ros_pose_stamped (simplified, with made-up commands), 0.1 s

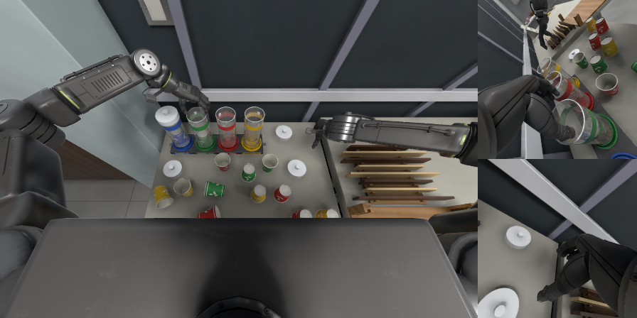R 479 -303 123, 0 0 -100, 95 -30 0, 74, tips 13 -4 105, 17 83 105, 3 83 105, -11 84 102, -23 83 88. L 540 157 201, 4 -1 -100, -3 100 -1, 62, tips 13 -2 104, 18 -76 105, 3 -76 105, -10 -77 102, -23 -78 91. Base. Head 0 63. Camera 118 -1 648, 45 0 -89, 0 -100 0
right_pose: {position: {x: 0.4792, y: -0.3027, z: 0.1234}, orientation: {x: 0.806, y: 0.592, z: -0.003, w: 0.000}}
right_gripper: {position: 0.0744}
right_thumb: {thumb_x: 0.0126, thumb_y: -0.0043, thumb_z: 0.1046}
right_index: {index_x: 0.0172, index_y: 0.0828, index_z: 0.1050}
right_middle: {middle_x: 0.0030, middle_y: 0.0828, middle_z: 0.1052}
right_ring: {ring_x: -0.0106, ring_y: 0.0840, ring_z: 0.1023}
right_little: {little_x: -0.0233, little_y: 0.0834, little_z: 0.0882}
left_pose: {position: {x: 0.5399, y: 0.1575, z: 0.2012}, orientation: {x: -0.014, y: 1.000, z: -0.003, w: 0.020}}
left_gripper: {position: 0.0616}
left_thumb: {thumb_x: 0.0126, thumb_y: -0.0018, thumb_z: 0.1041}
left_index: {index_x: 0.0181, index_y: -0.0760, index_z: 0.1052}
left_middle: {middle_x: 0.0034, middle_y: -0.0761, middle_z: 0.1049}
left_ring: {ring_x: -0.0102, ring_y: -0.0765, ring_z: 0.1022}
left_little: {little_x: -0.0234, little_y: -0.0777, little_z: 0.0908}
base: {forward: 0.0000, left: 0.0000, turn_left: 0.000}
head: {pan: -0.001, tilt: 1.100}

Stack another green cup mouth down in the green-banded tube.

right_pose: {position: {x: 0.4788, y: -0.3028, z: 0.1236}, orientation: {x: 0.806, y: 0.591, z: -0.003, w: 0.000}}
right_gripper: {position: 0.0747}
right_thumb: {thumb_x: 0.0127, thumb_y: -0.0047, thumb_z: 0.1045}
right_middle: {middle_x: 0.0031, middle_y: 0.0829, middle_z: 0.1052}
right_ring: {ring_x: -0.0106, ring_y: 0.0838, ring_z: 0.1023}
right_little: {little_x: -0.0234, little_y: 0.0832, little_z: 0.0886}
left_pose: {position: {x: 0.4998, y: 0.1263, z: 0.2116}, orientation: {x: -0.044, y: 0.999, z: -0.007, w: 0.015}}
left_gripper: {position: 0.0636}
left_thumb: {thumb_x: 0.0126, thumb_y: -0.0010, thumb_z: 0.1041}
left_index: {index_x: 0.0181, index_y: -0.0776, index_z: 0.1051}
left_middle: {middle_x: 0.0034, middle_y: -0.0762, middle_z: 0.1049}
left_ring: {ring_x: -0.0102, ring_y: -0.0766, ring_z: 0.1022}
left_little: {little_x: -0.0229, little_y: -0.0790, little_z: 0.0904}
head: {pan: -0.001, tilt: 1.098}
